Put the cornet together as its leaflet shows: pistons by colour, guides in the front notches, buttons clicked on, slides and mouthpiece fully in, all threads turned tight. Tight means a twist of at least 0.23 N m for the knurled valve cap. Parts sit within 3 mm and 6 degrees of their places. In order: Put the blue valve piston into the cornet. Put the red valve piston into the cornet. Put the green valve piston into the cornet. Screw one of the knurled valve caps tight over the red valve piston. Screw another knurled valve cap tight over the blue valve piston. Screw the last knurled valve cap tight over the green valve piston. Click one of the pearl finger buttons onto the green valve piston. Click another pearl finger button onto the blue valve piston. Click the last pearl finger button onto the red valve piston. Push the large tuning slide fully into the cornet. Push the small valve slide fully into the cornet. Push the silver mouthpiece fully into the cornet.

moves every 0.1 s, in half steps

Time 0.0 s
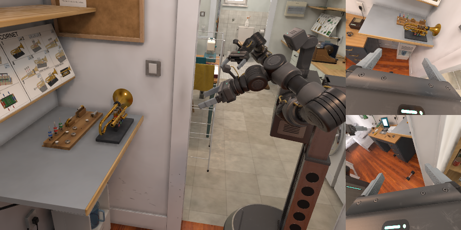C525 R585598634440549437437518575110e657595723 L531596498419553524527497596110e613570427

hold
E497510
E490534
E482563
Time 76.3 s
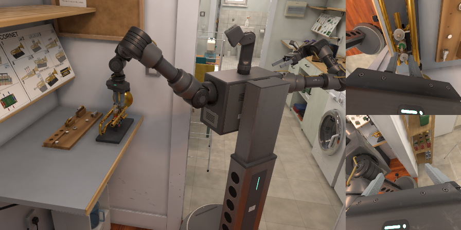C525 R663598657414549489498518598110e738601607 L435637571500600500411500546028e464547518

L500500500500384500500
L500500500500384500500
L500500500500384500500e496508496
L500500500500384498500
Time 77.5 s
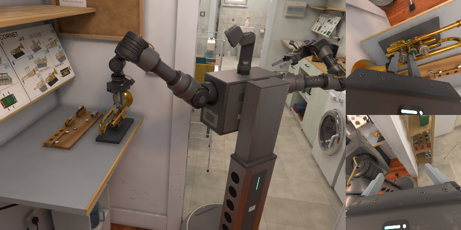C525 R662598657414549489498518598110e738601608 L435637571500600500431500427023e461551517

hold
hold
L500500500500544500500
L500500500500586500500
L500500500500614500500
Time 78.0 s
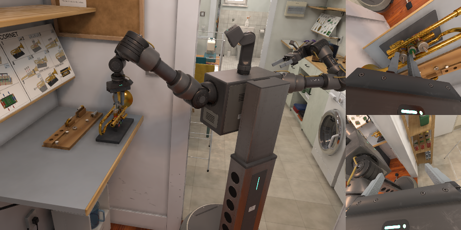C525 R662598657414549489498518598110e738601608 L435637571500600500415500447023e462550517

L500500502500618500500
L502500502500618500500
L502500502500620500500
L502500502500618500500
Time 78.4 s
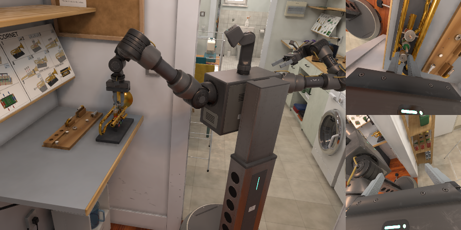C525 R662598657414549489498518598110e738601608 L435637571499600500402500521023e463548518

L504498502500620500500e513482509
L504498502500618500500
L506498502500618498500
L506498502500616498500
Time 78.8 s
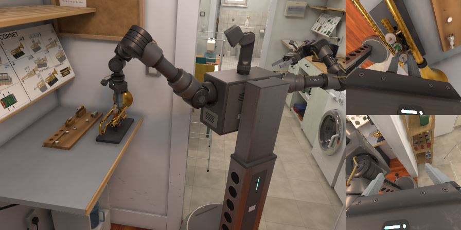C525 R662598657414549489498518598110e738601607 L435637571499600500446500584023e465545520

L506498500500616498500
L506498500500618500500e498506494
L506498500500620500500
L508498497500620498500
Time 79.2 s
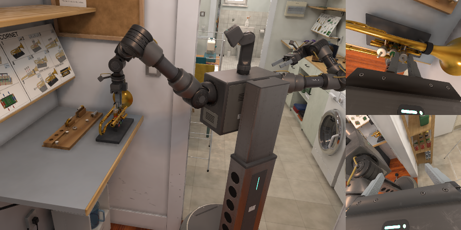C525 R662598658414549489498519598110e738602607 L434637572499600500521500598023e466545520

L508498497500618498500
L506498498498618500500e500500500
L506498496498616500500e494506496
L506498496500616498500
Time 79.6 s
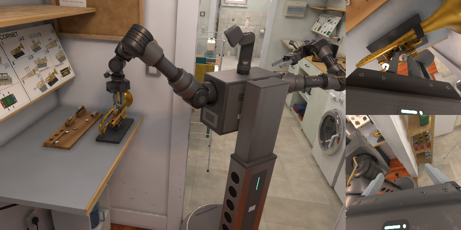C525 R662598658414549489498519598110e738601607 L435637572499600500584500555023e466545520

L506498496500618498500
L504498496498618500500
L504498494498618500500e498504498
L504498494498618500500
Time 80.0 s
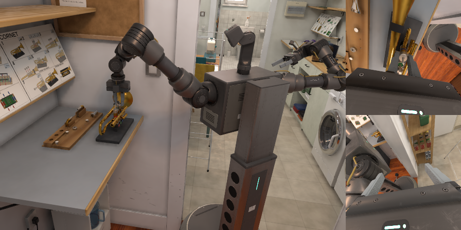C525 R662598658414549489498519598110e738601607 L435637572500600501598500481023e466544520

L502498494500618500500
L502496494500618500500
L502496498500612500500
L504498500498576500500
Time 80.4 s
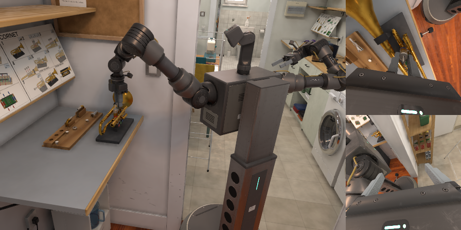C525 R662598657414549489498518598110e738601607 L435637571500600501558501418022e467543520

L506498500498536500500
hold
hold
hold
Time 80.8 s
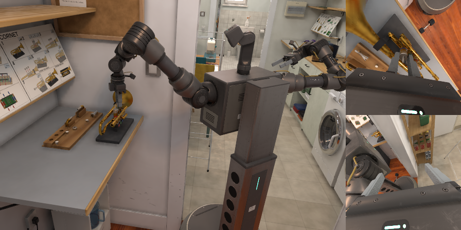C525 R662598658414549489498519598110e738601607 L435637572500600500544500410023e467543521

L504498498500500498510
L504498498500500498506
hold
hold
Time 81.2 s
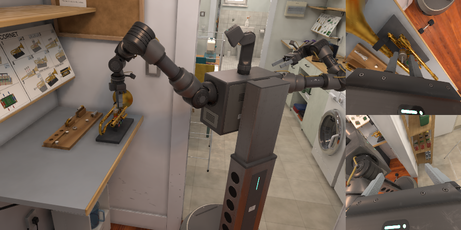C525 R663598657414549489498518598110e738601607 L435637571500600500544500410029e467543521

L500500500500476500500
L500500500500434500500
L500500500500398500500
L500500500500382500500
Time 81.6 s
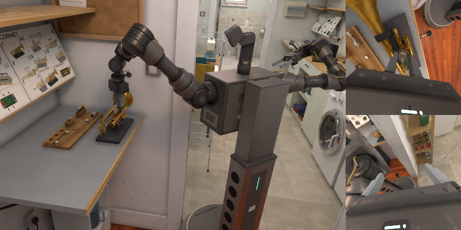C525 R662598657414549489498518598110e738601607 L435637571500600500579500439029e466544520

L500500500500378500500
L500500500500378500500
L500500500500402500500
L500500500500444500500
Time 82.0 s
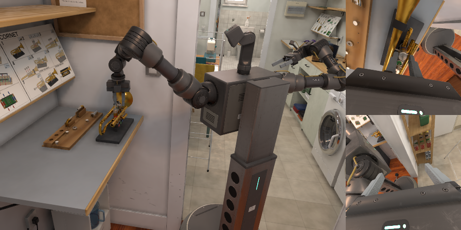C525 R662598657414549489498518598110e738601607 L435637571500600501600500506029e465547518

hold
hold
L500500500500500500471
hold
hold
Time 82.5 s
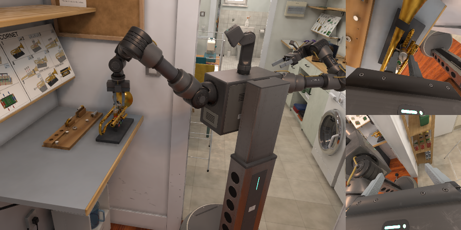C525 R662598658414549489498519598110e738601607 L435637571500600501600500510023e464547518

hold
hold
hold
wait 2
L502500500500546500500
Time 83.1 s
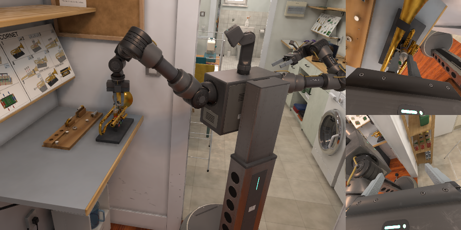C525 R662598657414549489498518598110e738601607 L435637571500600501600500510022e464547518

L502500500500590500500
L504500502498618500500
L504500502498622500500
L504500502500626498500
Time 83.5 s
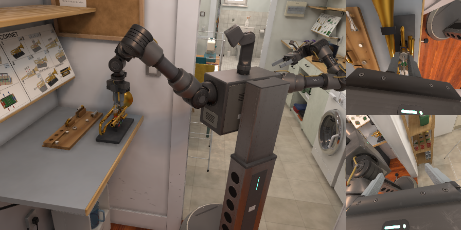C525 R662598657414549489498518598110e738601607 L435637572499600500585501448024e466544520

L504500498500618498500
L504498498500580500500
L502498498
hold
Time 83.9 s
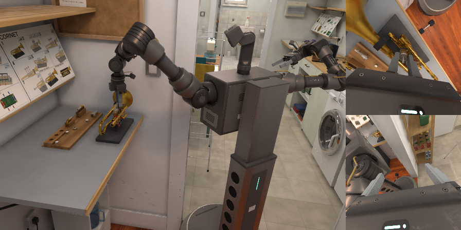C525 R662598658414549489498519598110e738601607 L435637572500600500545500411023e467543521

hold
L502498498500502500510
L502498498500502500506
hold
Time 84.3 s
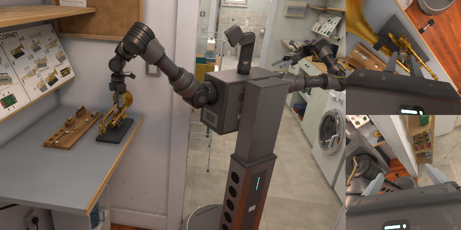C525 R662598658414549489498519598110e738601607 L435637572500600500545500411032e467543521

hold
hold
hold
L500500500500494500500
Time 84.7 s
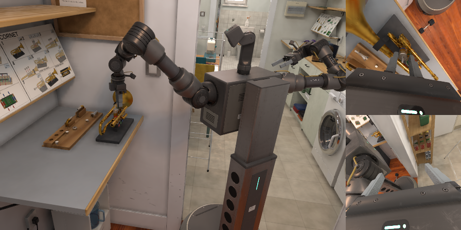C525 R662598658414549489498519598110e738601607 L435637572500600500545500410028e467543521

L500500500500456500500
L500500500500414498500
L500500500500386498500
L500500500500380500500
